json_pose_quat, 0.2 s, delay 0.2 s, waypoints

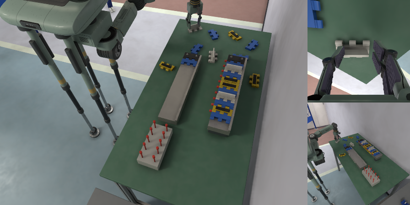R 593 453 68, 0 0 -100, -78 -62 0, 59. Base. Camera 910 -823 1035, -28 51 -81, 93 37 -9
{"arm": {"position": [0.593, 0.453, 0.068], "rotation": [0.001, 0.900, -0.436, -0.002], "gripper": 0.059}, "base": [0.000, 0.000, 0.000]}

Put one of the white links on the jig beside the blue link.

{"arm": {"position": [0.594, 0.451, 0.061]}}
